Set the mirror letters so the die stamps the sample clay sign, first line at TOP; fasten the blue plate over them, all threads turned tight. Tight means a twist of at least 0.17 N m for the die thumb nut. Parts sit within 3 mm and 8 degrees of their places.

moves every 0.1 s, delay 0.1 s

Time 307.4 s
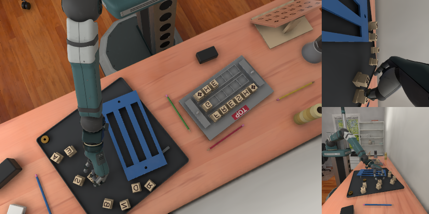C576 R444760250446569451564496423030t515516625i515578625m506544574e455660358

R500500501494496507500
hold
R500500500
hold
R499499500
R499495500501502497500
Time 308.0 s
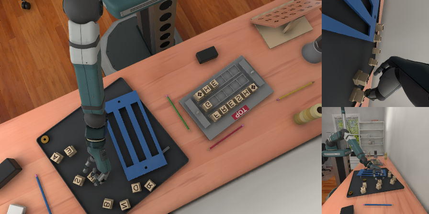C576 R444760250443560444568496427030t515516625i515578625m506544574e455661358

R499490500501504493500
R499490499501508485500
R499493499502513478500
R498496499503517471500
R497497499503520469500
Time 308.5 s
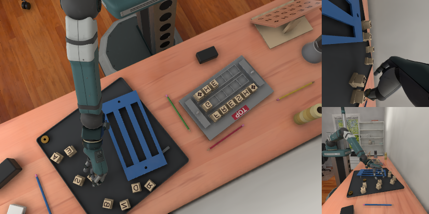C576 R444757250452574453555483418030t515516625i515578625m506544574e455658359

R496497499502521468500
R496497499502522468500
R497498499502523468500
R496499500502523468500
R496499500502524469500
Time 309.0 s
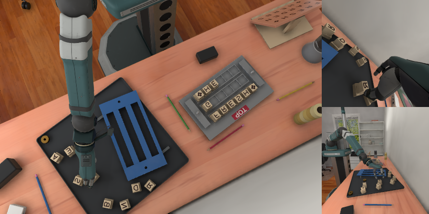C576 R443757250486594469505470405030t515516625i515578625m506544574e452657359

R496499501502524470500
R496500501502524470500
R496501502501525471500
R496501502501523473500
R497502502501521476500
